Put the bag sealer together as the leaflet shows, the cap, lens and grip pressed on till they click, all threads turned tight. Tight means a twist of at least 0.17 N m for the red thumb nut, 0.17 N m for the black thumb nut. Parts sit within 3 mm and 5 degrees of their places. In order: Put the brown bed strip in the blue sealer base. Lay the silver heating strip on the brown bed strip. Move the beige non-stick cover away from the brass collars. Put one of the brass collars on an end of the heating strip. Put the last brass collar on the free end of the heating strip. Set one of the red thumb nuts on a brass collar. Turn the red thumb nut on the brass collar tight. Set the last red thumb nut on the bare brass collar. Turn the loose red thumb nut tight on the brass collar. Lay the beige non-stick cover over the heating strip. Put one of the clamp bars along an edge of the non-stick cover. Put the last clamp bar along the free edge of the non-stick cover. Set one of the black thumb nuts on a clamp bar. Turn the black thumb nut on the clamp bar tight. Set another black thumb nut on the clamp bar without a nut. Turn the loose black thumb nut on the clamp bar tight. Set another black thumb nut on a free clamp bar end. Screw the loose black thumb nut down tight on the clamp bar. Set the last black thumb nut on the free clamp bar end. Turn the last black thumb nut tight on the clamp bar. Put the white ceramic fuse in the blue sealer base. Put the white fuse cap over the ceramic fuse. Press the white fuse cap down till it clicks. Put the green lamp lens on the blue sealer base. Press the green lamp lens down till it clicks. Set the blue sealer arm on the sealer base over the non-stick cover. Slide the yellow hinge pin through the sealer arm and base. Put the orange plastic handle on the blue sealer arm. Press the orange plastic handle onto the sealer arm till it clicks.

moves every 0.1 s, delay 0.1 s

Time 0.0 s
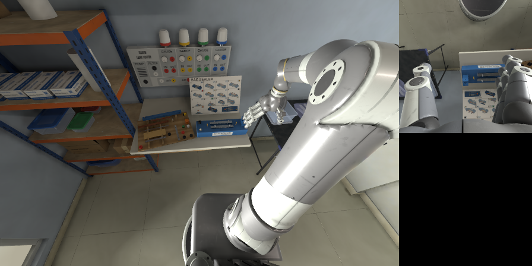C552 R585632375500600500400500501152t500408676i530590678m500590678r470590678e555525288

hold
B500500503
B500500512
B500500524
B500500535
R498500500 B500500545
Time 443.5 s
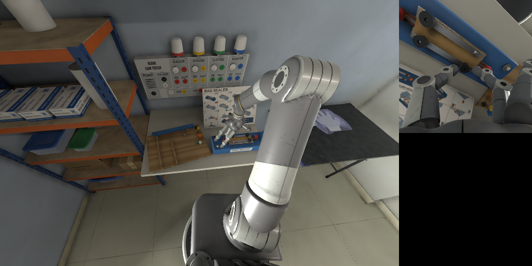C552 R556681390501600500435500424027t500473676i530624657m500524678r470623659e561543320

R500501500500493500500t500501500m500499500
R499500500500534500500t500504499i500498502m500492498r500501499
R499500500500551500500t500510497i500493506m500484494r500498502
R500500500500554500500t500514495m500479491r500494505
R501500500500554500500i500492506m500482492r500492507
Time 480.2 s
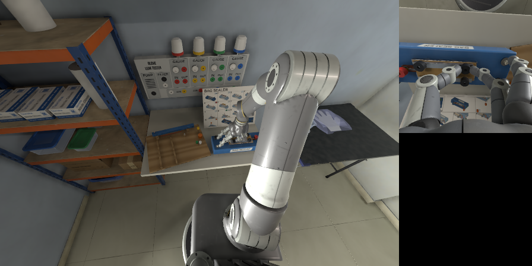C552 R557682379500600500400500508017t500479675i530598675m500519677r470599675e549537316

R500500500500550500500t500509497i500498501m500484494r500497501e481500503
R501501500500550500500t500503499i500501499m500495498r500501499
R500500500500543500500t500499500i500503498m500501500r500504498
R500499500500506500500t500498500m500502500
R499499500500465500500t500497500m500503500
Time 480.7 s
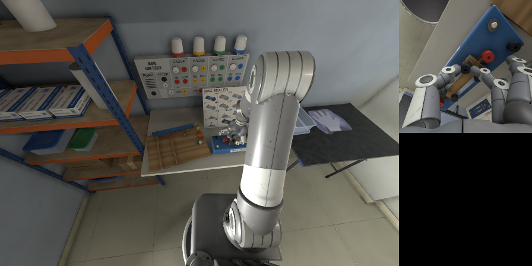C552 R557682379500600500427500569021t500477675i530598674m500521678r470599674e542537316

R499498500500449500500t500497500
R500497501500446500500m500502500
R500498501500446500500
R500500500500447500500t500499500i500508496m500501500r500507496
R500501500500447500500t500498500i500517491m500502500r500515491e513501498
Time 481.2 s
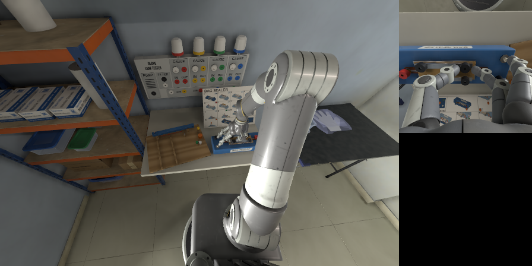C552 R557681379500600500404500474026t500474675i530600673m500524678r470600674e552537315

R500502500500447500500t500503501i500525484m500497501r500524483
R500502500500448500500r500519486
R501501500500455500500m500496500
R500501500500493500500t500502500m500496499r500504497
R499501500500534500500t500506498i500498502m500489496r500497503
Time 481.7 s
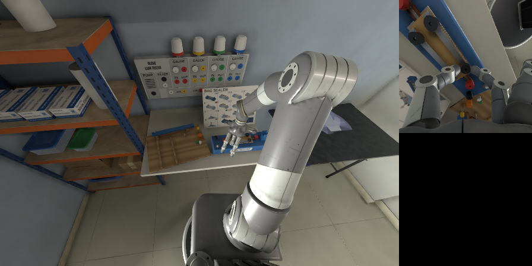C552 R557682379500600500445500416022t500476676i530624658m500522678r470624657e557538314

R499500500500552500500t500511496i500493506m500482493r500493506
R500500500500554500500t500514494m500481492r500493506
R500499500500554500500t500513495i500492506m500483493r500492506
R500499500500554500500i500492506m500483494r500492506e481498502
R500499499500553500500i500492506m500482493r500492506
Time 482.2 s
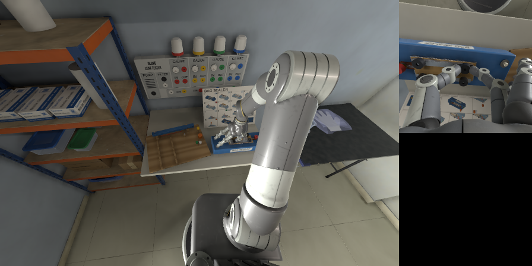C552 R557682379500600500400500504017t500478675i530614665m500518677r470614665e549537316

R500499499500553500500t500510497i500495503m500486495r500495503
R500499499500553500500t500503499i500501499m500495498r500501499
R499499499500546500500t500499500i500505496m500501500r500505496
R499499499500507500500t500498500m500502500
R500498499500466500500t500497500m500503500
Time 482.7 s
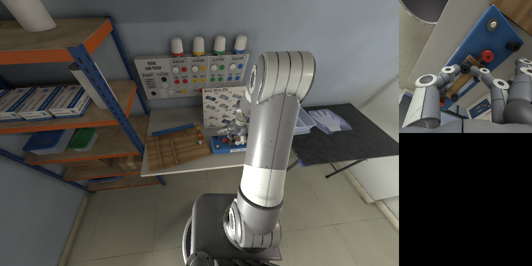C552 R557682379500600500428500570021t500476676i530614666m500520678r470614665e543537316

R501498500500449500500t500497500m500503500
R500498500500446500500e513499496
R500499500500446500500i500501499m500502500r500501500
R500500500500446500500i500505496m500502500r500505496
R501501500500447500500t500499500i500507494m500502500r500507495
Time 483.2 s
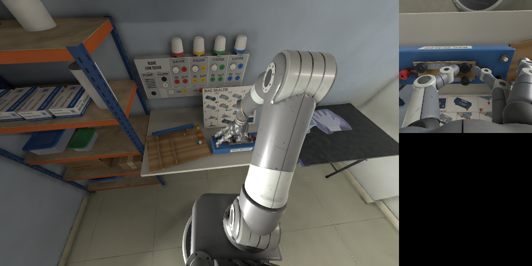C552 R557681379500600500403500474028t500473676i530616664m500524678r470617664e551537315

R500502500500447500500t500504500i500509493m500496500r500508493
R499502500501447500500t500505500i500506495
R500501500501455500500
R501500500500493500500t500502499i500499500m500497499r500501500
R500500500500534500500t500507497i500495504m500489496r500495504
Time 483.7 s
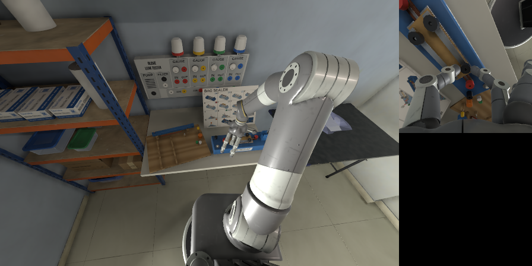C552 R557682379500600500445500416022t500476676i530624657m500521678r470625657e558538314

R499500500500551500500t500512496i500493506m500481493r500493506
R499500500500554500500t500513496i500492506m500480492r500490508e480499504
R500500500500554501500t500513495i500492506m500481492r500493505
R500500500500554501500t500513495i500492506m500481492r500495503
R500500500500553500500i500492505r500498501
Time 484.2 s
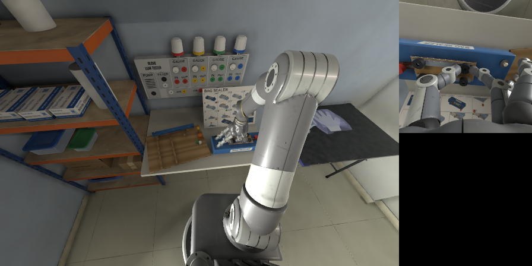C552 R557682379500600501400500504017t500478675i530613666m500519677r470607671e549537315

R500500500499553500500t500510497i500495503m500485495r500502499
R499499500499553500500t500503499i500501499m500495498
R500499500500546500500t500499500i500506496m500501500
R500499500501507500500t500498500m500502500
R500499499500466500500t500497500m500503500e508499498
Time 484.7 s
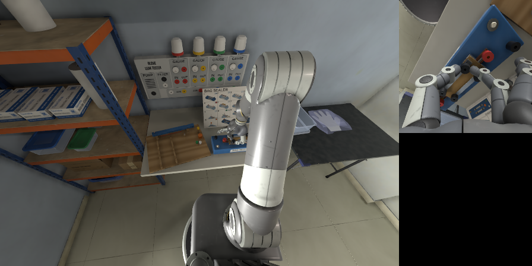C552 R557682379500600500428500569021t500476675i530613666m500520677r470608670e543537316

R500498500500449500500t500497500m500503500
R500498500500446500500
R500499500500446500500
R500500500500446500500i500504497m500502500r500507495
R500501500500447500500t500499500i500507495r500512491
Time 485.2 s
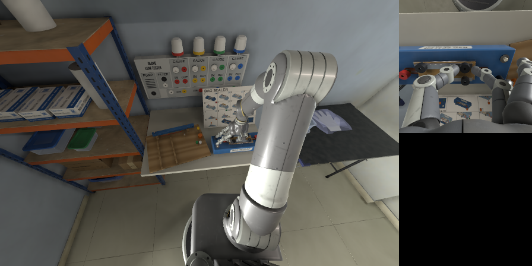C552 R557681379500600500403500474027t500473676i530615664m500524677r470609669e551537315

R500501500500447500500t500503500i500510492m500497500r500515487
R500501500500447500500t500504500
R501501500500454500500
R500501500500493500500t500501500i500501499m500499500e499500501
R500501500500534500500t500505498i500498502m500492497r500503497
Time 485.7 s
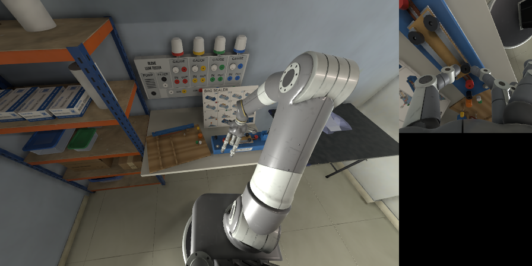C552 R557682379500600500445500416022t500476676i530624657m500522678r470619662e557538314

R499501500500551500500t500510496i500495504m500484494r500499500
R500500500500554500500t500513495i500492506m500480492r500496503
R500499500500553500500i500492506m500483494r500495504
R500499500500553500500t500513496i500492506m500482493r500496503
R500500500500553500500i500492505r500498502
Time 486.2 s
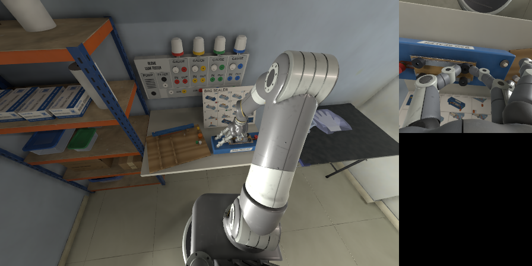C552 R557682379500600500400500503017t500478675i530615664m500518677r470611668e549537316

R500500499500553500500t500510497i500495503m500487495
R500499499500553500500t500503499i500502499m500495499r500501500e480501502
R500500499500550500500t500499500i500506496m500501500
R499500499500530500500t500497500i500505497m500502500
R499500499500509500500t500497500m500502500
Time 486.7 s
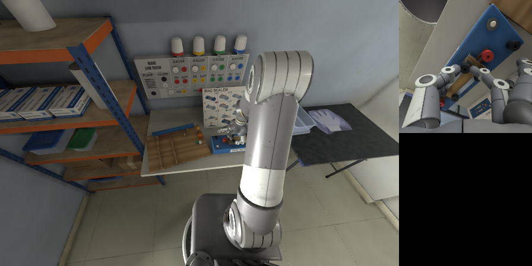C552 R557682379500600500439500579021t500476675i530615664m500520677r470610669e540537317

R500500500r500500501
hold
R500500500500496500500m500502500r500501500
R500499500500477500500t500499500i500504497m500503500r500507495
R500499500500456500500t500498500i500506495m500503500r500511491
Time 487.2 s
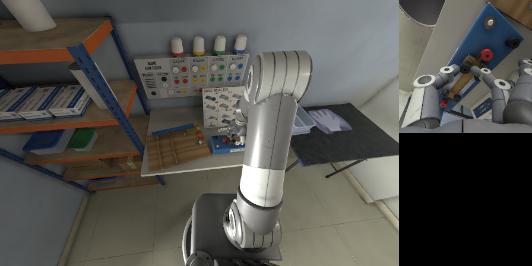C552 R557682379500600500428500569025t500474675i530617663m500523677r470612667e542537316

R501498500500448500500i500507495m500503501
R500498500500447500500i500505496r500508494
R500499500500447500500t500499501r500505496
R500500500500447500500
R500501500500447500500i500504497r500501499e513501499
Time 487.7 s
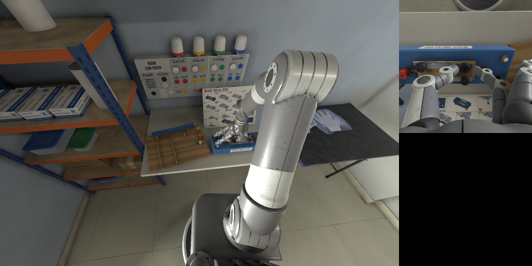C552 R557681379500600500404500473030t500472676i530621660m500525678r470624658e552537315

R500501500500448500500t500504500i500504496m500496500
R500502500500448500500t500506500i500503497m500495500
R500502500500455500500m500495500
R500501500500493500500t500503499m500496499r500501499
R500500500500534500500t500507497i500495504m500490496r500499501
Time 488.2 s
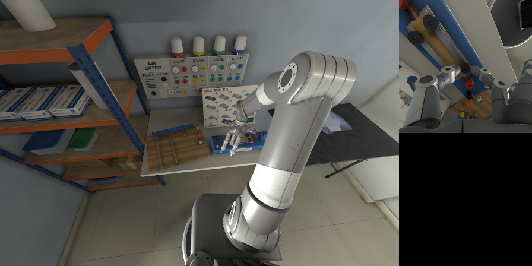C552 R557682379500600500445500416022t500476676i530624657m500522678r470623659e557538314

R499500500500551500500t500511496i500493506m500482493r500495504
R500500500500554500500t500513495i500492506m500480492r500492507
R500499500500554500500t500514495i500492506r500491507
R500499500500554500500i500492506r500492506
R500499499500553500500i500492505r500492506e481500502
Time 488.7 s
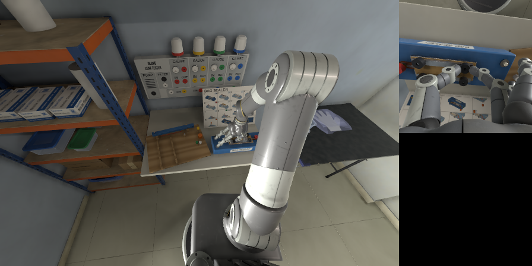C552 R557682379500600500400500504017t500478675i530614665m500518677r470613667e549537316

R500499499500553500500t500510497i500495503m500486495r500495503
R499499499500553500500t500503499i500502499m500495498r500501499
R499499499500546501500t500499500i500506496m500501500r500504497
R499499499500507500500t500498500m500502500r500509494
R499499499500466500500t500497500m500503500r500505496
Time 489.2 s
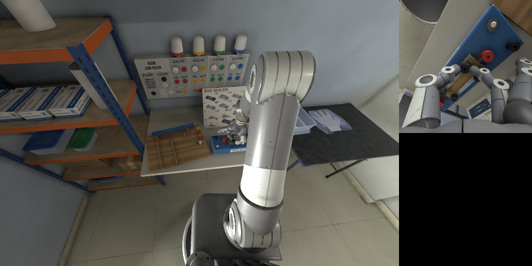C552 R557681379500600500428500569021t500476676i530614665m500520677r470610669e542537316

R500498500500449500500t500497500m500503500r500504497
R501498501500446500500
R500499500500446500500i500501499m500502500r500503498e513499498
R500500500500447500500t500499500i500505496m500502500r500506495
R500501500500447500500t500499500i500507495m500502500r500508494
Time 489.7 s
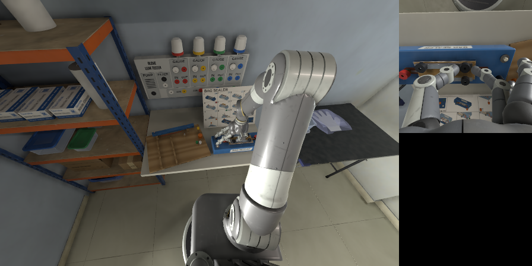C552 R557681379500600500403500475027t500473676i530616663m500524677r470616665e551537315

R501502500500447500500t500504500i500509493m500497500r500509492
R500501500500447500500
R499501500500454500500t500505500
R500501500500493500500t500502500i500501500r500501499
R500501500500534500500t500506498i500496503m500492497r500496503
